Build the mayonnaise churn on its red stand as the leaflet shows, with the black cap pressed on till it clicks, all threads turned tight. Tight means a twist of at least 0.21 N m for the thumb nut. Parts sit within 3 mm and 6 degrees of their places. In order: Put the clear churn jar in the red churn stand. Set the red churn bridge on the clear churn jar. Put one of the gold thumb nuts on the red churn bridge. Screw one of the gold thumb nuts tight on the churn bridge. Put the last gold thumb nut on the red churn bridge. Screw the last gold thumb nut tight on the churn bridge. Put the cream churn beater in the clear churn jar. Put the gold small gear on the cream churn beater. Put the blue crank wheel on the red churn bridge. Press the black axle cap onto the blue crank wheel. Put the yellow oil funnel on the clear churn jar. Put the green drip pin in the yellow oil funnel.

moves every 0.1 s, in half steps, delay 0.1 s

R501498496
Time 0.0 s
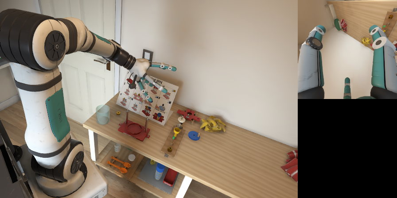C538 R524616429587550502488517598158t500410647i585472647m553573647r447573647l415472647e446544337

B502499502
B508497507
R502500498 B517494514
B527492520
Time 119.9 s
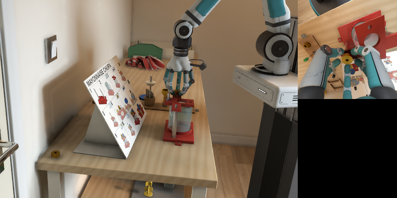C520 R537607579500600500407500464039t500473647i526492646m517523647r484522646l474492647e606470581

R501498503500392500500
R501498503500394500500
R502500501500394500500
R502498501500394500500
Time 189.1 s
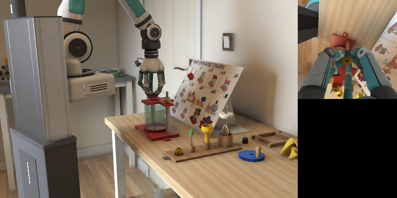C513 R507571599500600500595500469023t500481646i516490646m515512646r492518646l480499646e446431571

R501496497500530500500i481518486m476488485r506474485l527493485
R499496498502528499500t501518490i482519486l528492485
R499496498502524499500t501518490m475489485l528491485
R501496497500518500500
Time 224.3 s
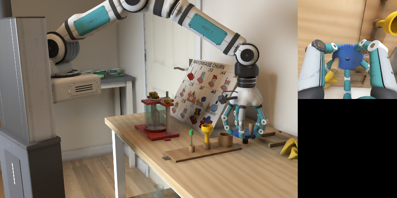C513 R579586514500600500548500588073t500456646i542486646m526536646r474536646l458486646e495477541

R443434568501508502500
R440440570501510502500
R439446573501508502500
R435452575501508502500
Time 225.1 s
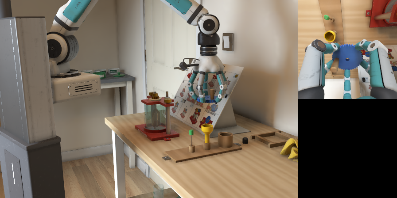C513 R554564545500600499558500581073t500456646i542486646m526536646r474536646l458486646e471446558

R431472580
R431478580i479506493l520508493
R432480581
R432484581500496500500
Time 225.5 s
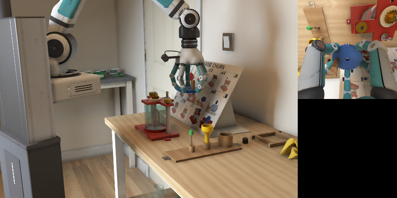C513 R539559562500600500559500580073t500456646i542486646m526536646r474536646l458486646e458438564

R432490581500494500500
R433500578501492502500
R440510570501490502500
R459520548501492502500
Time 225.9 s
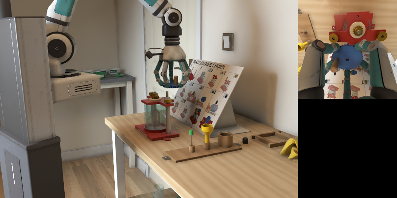C513 R524558582501600499555500584073t500456646i542486646m526536646r474536646l458487646e444433570

R480526524
R493518507
hold
hold
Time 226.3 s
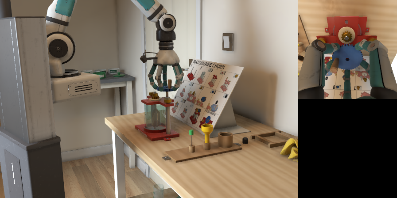C513 R521562585500600500553500585073t500456646i542486646m526536646r474536646l458487646e445433571

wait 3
R501500497
hold
R501500497
hold
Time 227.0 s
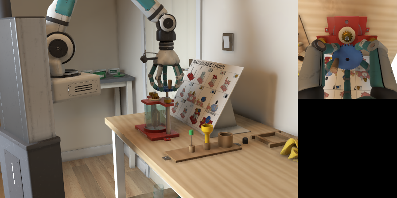C513 R521562585500600500553500585073t500456646i542486646m526536646r474536646l458487646e445433571

hold
hold
R499502498499502498500
R501504497499506498500
R499504498
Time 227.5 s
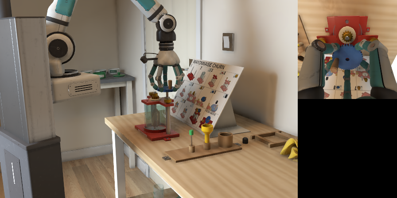C513 R521563585500600499554500584073t500456646i542486646m526536646r474536646l458487646e445433571

R499504498500502500500
R499506498
R499508498
R499508498
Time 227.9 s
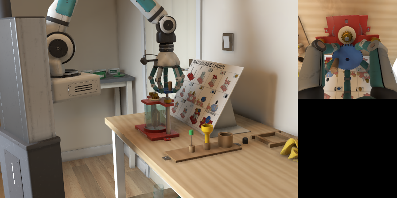C513 R522564584500600499556500583073t500456646i542486646m527536646r474536646l458487646e447434571

R499510498
R499510498
R499508498
R499508498i480506494m485483493r515481492
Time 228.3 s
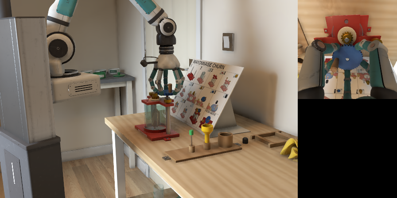C513 R522566584500600499556500583073t500456646i542486646m527536646r474536646l458487646e448434571

R499508498
R499508498
R499508498
R499508498
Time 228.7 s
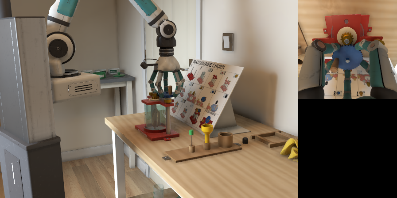C513 R522569584500600499556500583073t500456646i542486646m526536646r474536646l458487646e450435572

R499508498
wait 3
Rt500508498i489503497m492491497r507490497l510504497
R499498498t500501500i499500500m500500501r500500501l501500500
Rt500499500i501500500m500501500r500501500l499500500
hold
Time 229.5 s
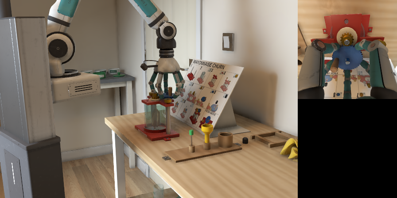C513 R522569584500600499556500583075t500455646i543486646m527537647r473537647l457486646e450435572

Rt500499500m500500499r500500499
Rt500499500i501500500l499500500
Rt500495500i504498500m503504500r497503500l495498500
Rt500492500i508497500m505507500r495507500l491497500
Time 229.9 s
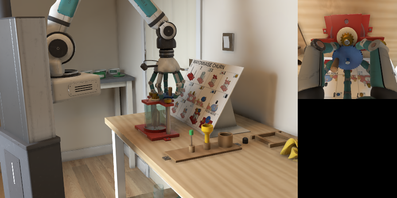C513 R522569584500600499556500583079t500453646i545485646m528538646r472539646l455486646e450435572

Rm504506500r496506500l493498500
Ri504499500m502503500r498503500l497499500
hold
Ri500500501r500500501
R497496499
R497480499
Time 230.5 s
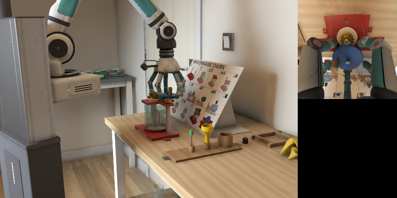C513 R522569584500600499556500583092t500446646i551483646m532544646r468544646l449484646e450435572

R498462497t500502500i498501500m499499500r501498500l501500500
R495448484501506497500t500505501i495502500m497496501r503496500l505501501
R492440465502514492500t500508501i492503500m495493501r505493500l508502501
R502436442503524482500t500510500i490503500m494491500r506491500l510503500
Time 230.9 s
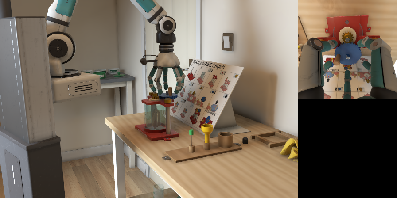C513 R521561582502600500558499581086t500449647i548484647m530542647r470542647l451484647e441432569

R519440427504532472500t500511500i489504500m493491500r506491500l511504500
R540458419505536462500t500511500i489504500m493491500r507491500l511504500
R558480418504536457500t500511500i489504500m493491500r507491500l511504500
R570500422503534458500t500511500i489503500m493490500r507490500l511504500
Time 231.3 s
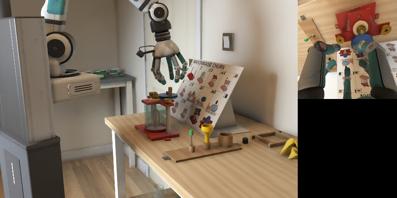C513 R527550567525597500573481565060t500463647i536488647m523531647r478531647l464488647e430430566

R577516430503532463500t500506500i494502500m497495500r503495500l506502500
R582528435504530472500t500505500i494502500m497495500r503495500l506502500
R586534441505528481500t500504498i495502498m497496498r503496498l505501498
R586542445505526490500t500508496i489503495m493491495r507491495l511503495
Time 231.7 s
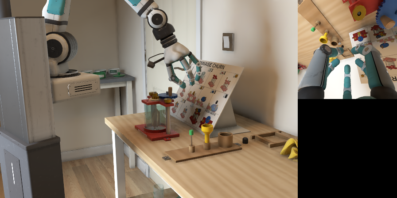C513 R542553554545589495579463549043t500471647i528491647m518524647r482524647l472491647e437431564

R585548451508524498500t500501500i499500500m499500500r501499500l501500500
R586554457510522508500t500502500i496501499m498497499r502497499l504501499
R585558462510520517500t500505498i493502497m496494497r504494497l507503497
R582562469511518526500t500498501i503499501m501502501r498502501l497499501
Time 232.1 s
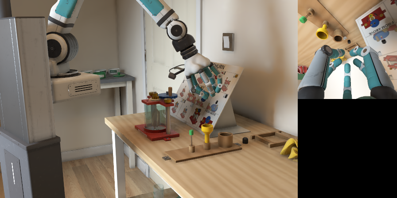C513 R563564542543590492587461529031t500476645i521493645m514519645r486519645l479493645e464442559

R579564475511516533500
R572566484510514536500i507498503
R565566491509512534500
R559566501507508531500m501501501r500501501l499500501
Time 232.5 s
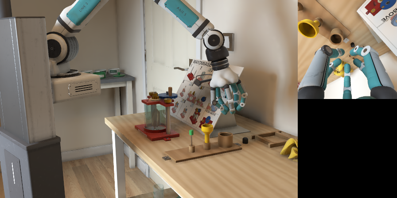C513 R579579537519598496597482516036t500474646i524492646m515521646r485521646l476492646e487462554

R553570510507506526500
R543566516504504518500
R527550517501502509500
R513528513
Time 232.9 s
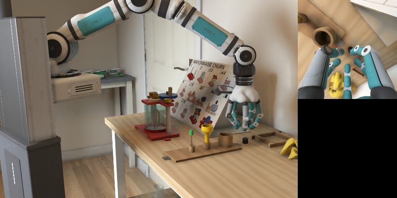C513 R588593539501600500599499512037t500474647i525492646m516522647r484522647l475492647e499480553

hold
hold
hold
hold
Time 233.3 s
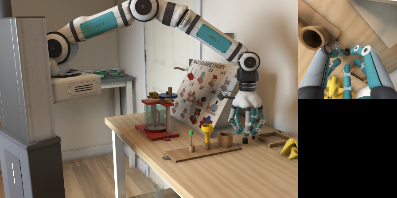C513 R590596540500600500599500511037t500474647i525492646m516522647r485522647l475492647e501485554

R498498501
hold
R497496502
R497496502
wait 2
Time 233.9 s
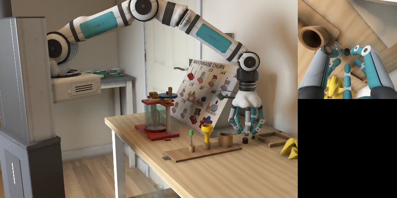C513 R590596541500600500599500512037t500474647i525492646m516522647r485522647l475492647e501484554

R497506499
R496516500
R496524500
R497528499t500502500i499500500m499498500r501498500l502501500
R497524499t500505500i496501500m497496500r503496500l505502500
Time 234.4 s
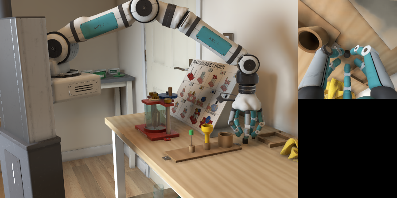C513 R590601541500600500599500512037t500474647i525492646m516522647r485522647l475492647e502487554

R498516501m497496500r503495500
R498508501t500505500i496502500m497496500r503495500l505502500
Rt500505500i496502500m497495500r503495500l506502500
Rt500505500i496502500m497495500r504495500l506501500
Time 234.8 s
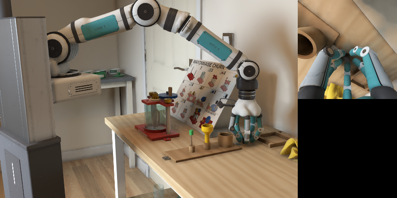C513 R590604541500600500599500512026t500480647i521493646m513517647r488516647l480494647e503489554

Rt500505500i495501500m497495500r504495500l506502500
Rt500505500i495501500m496495499r504495499l506502499
Rt500500499i495501500m499499499r501499499l504501499
Rt500502499i499501500m498498499r502497499
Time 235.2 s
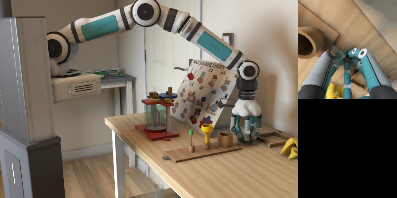C513 R590604541500600500599500512017t500484648i517495647m510513648r491513648l485495648e503489554

Rt500507497i493503496m494492495r506491495l510503495
Rt500512494i486505491m490486491r510486490l516505490
Rt500514492i482506488m487483488r512483487l520507487
R496494500i483505489m488484488
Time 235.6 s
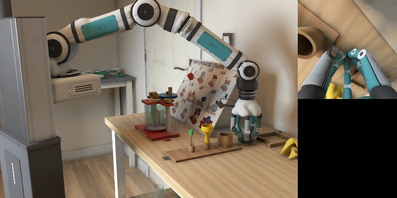C513 R590604541500600500599500512014t500485647i515495646m510512647r492512647l487495647e503489554

R492480495500502500500l518507488
R488464491500504500500
R473442486500506500500
R457426487500510500500
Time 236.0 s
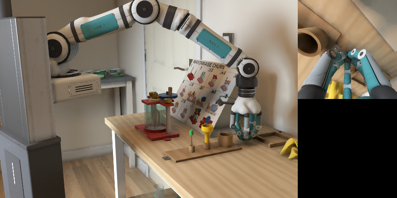C513 R588599539500600500600500510014t500485646i515495646m509512647r492512647l487496647e500482553

R442416498500510500500
R435418512501510502500
R429422525501510502500
R425426534501510502500
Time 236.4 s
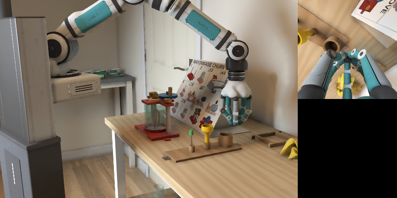C513 R576582540500600500600500502014t500485646i515495646m509512647r492512647l487496647e489463555

R426430543500508500500
R424436549500506500500
R423442554501506502500
R422444557
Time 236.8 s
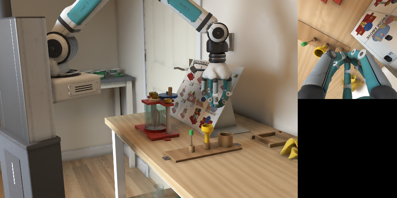C513 R560568549501600500600499496014t500485646i515495646m509512647r492512647l487496647e473448560

R424448560501502502500
R424454563
R423460566
R422464569499498503500
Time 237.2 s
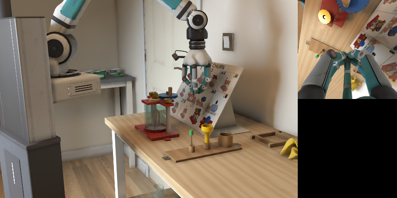C513 R546559561501600500600499495014t500485646i515495646m509512647r492512647l487496647e461440564

R422472571499494503500
R423482570501492502500
R430504566502490499500
R441522557500490500500
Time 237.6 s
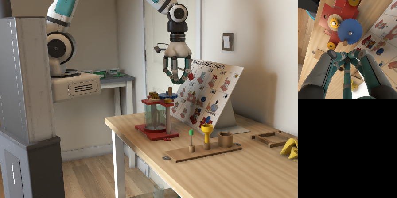C513 R528553578500600500600500499014t500485646i515495646m509512647r492512647l487496647e443433569

R463534535501494502500
R485536514
R497524502
hold
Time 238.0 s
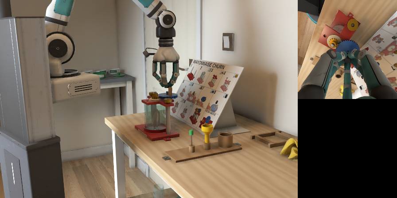C513 R521561585500600500600500503014t500485646i515495646m509512647r492512647l487496647e444433571

hold
hold
hold
R499500498
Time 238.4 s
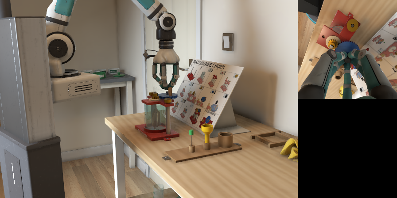C513 R521561585500600500600500503014t500485646i515495646m509512647r492512647l487496647e444433571

R500500496
hold
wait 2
R499502498
R501506497
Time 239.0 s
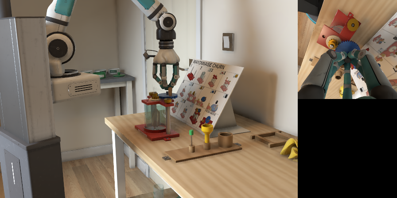C513 R521561584500600500600500503014t500485646i515495646m509512647r492512647l487496647e444433571

R502508496499500498500
hold
hold
R499502498
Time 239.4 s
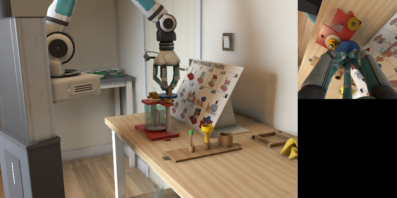C513 R522562584501600499600499503014t500485646i515495646m509512647r492512647l487496647e445433571

R499504498
R499508498
R499510498
R499512498
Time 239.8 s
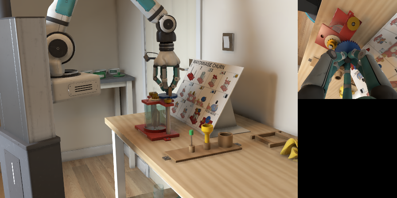C513 R522563584501600500600499503014t500485646i515495646m509512647r492512647l487496647e446433571

R499514498
R500500500i484504491m488485489r512484488
R502494499
hold
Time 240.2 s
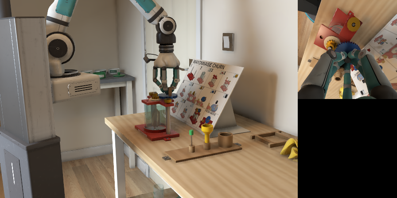C513 R522564584501600500600499503014t500485646i515495646m509512647r492512647l487496647e446434571

hold
hold
hold
R499496498
R499492498
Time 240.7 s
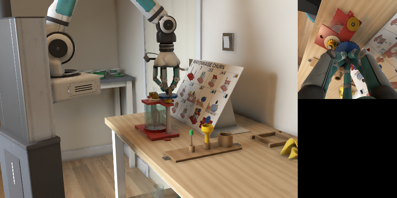C513 R522563584501600499600499503014t500485646i515495646m509512647r492512647l487496647e446434571

hold
R499494498
hold
hold
